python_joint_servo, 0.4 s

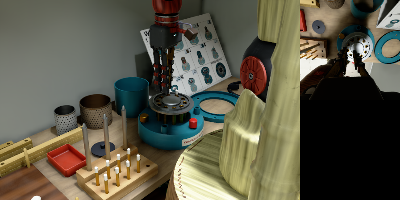R joints 30 5 28 113 0 33 -33, 421 -226 184, 1 -1 -100, 5 -100 1, 18. Torso joints 267. Camera -80 435 564, 57 -68 -46, -77 -64 -1
arm.servo_j([0.527, 0.096, 0.493, 1.965, 0.002, 0.572, -0.576])
arm.gripper.move(0.018)
torso.move(0.267)

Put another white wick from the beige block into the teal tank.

arm.servo_j([0.374, -0.023, 0.547, 2.128, 0.017, 0.476, -0.377])
